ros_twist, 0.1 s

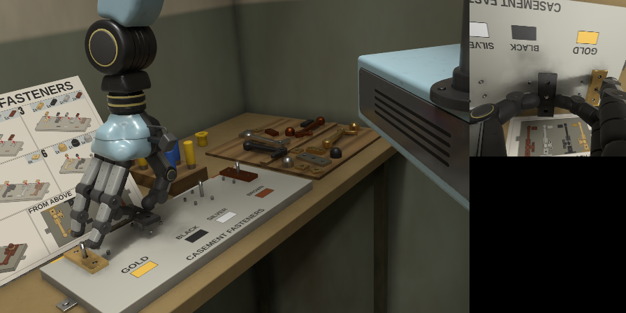R 329 570 57, -7 9 -99, -71 70 11, 22, tips 0 -25 159, 30 102 174, 0 20 161, -30 95 176. Base. Camera -372 403 401, 94 -1 -35, -6 -99 -11

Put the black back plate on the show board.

twist: {linear: {x: 0.001, y: 0.003, z: -0.024}, angular: {x: 0.00, y: 0.00, z: 0.00}}
gripper: {position: 0.007}
thumb: {thumb_x: 0.000, thumb_y: 0.000, thumb_z: 0.000}
index: {index_x: 0.000, index_y: 0.000, index_z: 0.000}
middle: {middle_x: 0.000, middle_y: 0.000, middle_z: 0.000}
ring: {ring_x: 0.000, ring_y: 0.000, ring_z: 0.000}
cmd_vel: {linear: {x: 0.000, y: 0.000}, angular: {z: 0.00}}
